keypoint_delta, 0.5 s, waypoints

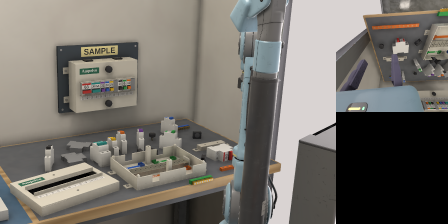R 283 423 1518, 0 100 0, -75 0 -66, 59. Base. Camera 621, 1 28 96, 100 -4 0

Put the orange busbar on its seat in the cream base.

R510553502482501452513501546 B500500500
